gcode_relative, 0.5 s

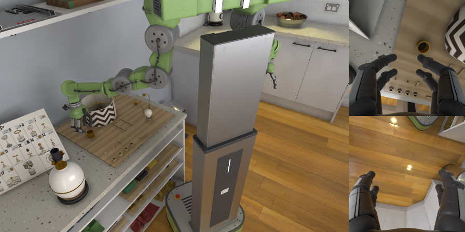R 233 -542 939, 0 0 -100, 71 71 0, 126, tips 18 -74 147, 18 74 147, -18 74 147, -18 -74 147. L 381 577 884, -1 -1 -100, 73 -69 0, 42, tips 18 29 147, 18 -29 147, -18 -29 147, -18 29 147. Base. Camera -762 536 1734, 72 -32 -61, -42 -90 -3

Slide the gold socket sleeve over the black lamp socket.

T1 G91 G1 X0.3 Y0.0 Z-0.1
T2 G91 G1 X46.8 Y-18.8 Z-47.8 A0.3 B-0.2 C-5.2 S41.6
